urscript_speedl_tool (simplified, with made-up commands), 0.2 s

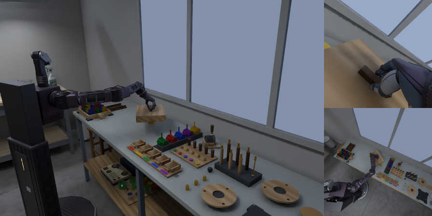R -100 556 1711, -1 100 0, 99 1 12, 12, tips 14 27 104, 20 51 105, 3 51 105, -10 51 101, -23 50 92. Base. Camera 732, -1 31 95, 100 2 0

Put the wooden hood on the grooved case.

speedl(in_tool([0.006, -0.003, -0.001, 0.00, 0.00, 0.00]), a=5)
rq_move(255)
set_thumb([0.000, 0.000, 0.000])
set_index([0.000, 0.000, 0.000])
set_middle([0.000, 0.000, 0.000])
set_ring([0.000, 0.000, 0.000])
set_little([0.000, 0.000, 0.000])
set_base([-0.008, 0.108, 0.32])
